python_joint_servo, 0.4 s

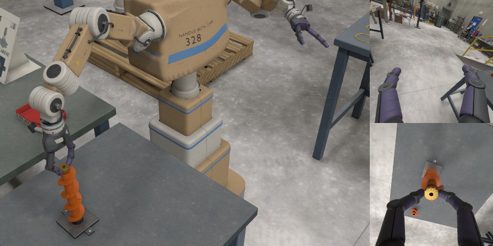R joints -18 130 -55 66 -15 61 -7, 189 -754 255, 1 0 -100, -27 96 0, 24, tips 0 -21 145, 0 20 146. L joints -5 50 27 143 -56 -20 -163, 421 294 298, 86 -42 -29, -31 -88 36, 126, tips 0 75 146, 0 -74 147. Torso joints 505. Base. Camera 1057 -1205 1162, -51 58 -63, 75 66 -1
right.servo_j([-0.321, 2.271, -0.966, 1.144, -0.262, 1.065, -0.125])
right.gripper.move(0.024)
right.move_thumb(0.000, -0.021, 0.145)
right.move_index(0.000, 0.020, 0.146)
left.servo_j([-0.090, 0.871, 0.478, 2.490, -0.986, -0.356, -2.853])
left.gripper.move(0.126)
left.move_thumb(0.000, 0.075, 0.146)
left.move_index(0.000, -0.074, 0.147)
torso.move(0.505)
base.move(0.000, 0.000, 0.000)

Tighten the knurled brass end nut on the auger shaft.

right.servo_j([-0.297, 2.209, -0.790, 1.066, -0.662, 1.041, 0.545])
right.gripper.move(0.010)
right.move_thumb(0.000, 0.003, 0.134)
right.move_index(0.000, -0.013, 0.129)
